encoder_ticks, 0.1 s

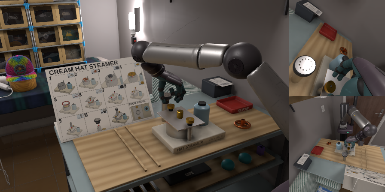R joints -24 48 -5 46 -27 108 123, 608 114 151, 0 -1 -100, -29 -96 1, 38, tips 15 19 125, 24 72 126, 6 72 125, -10 40 66, -21 39 59. Torso joints 591. Base. Camera -161 690 586, 79 -47 -40, -52 -85 -2
1775,2594,1988,2568,1745,3281,3447,38,15,19,125,24,72,126,6,72,125,-10,40,66,-21,39,59,591,0,0,2048

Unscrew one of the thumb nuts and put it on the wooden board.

1775,2592,1988,2570,1745,3280,3447,34,15,24,124,24,69,125,6,69,125,-10,40,66,-21,39,59,591,0,0,2048
